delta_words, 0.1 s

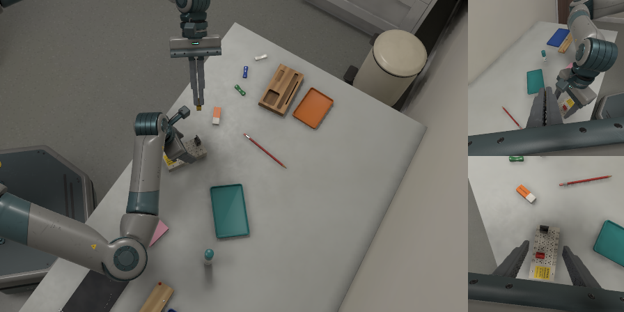R -9 1471 652, 34 92 19, 48 0 -88, 75. L 22 1242 691, 10 68 -73, -99 4 -10, 3. Camera 1527, 9 92 39, 100 -9 0

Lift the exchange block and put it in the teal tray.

R left 1 down 27 tipaway 0 close 3 L right 0 close 3
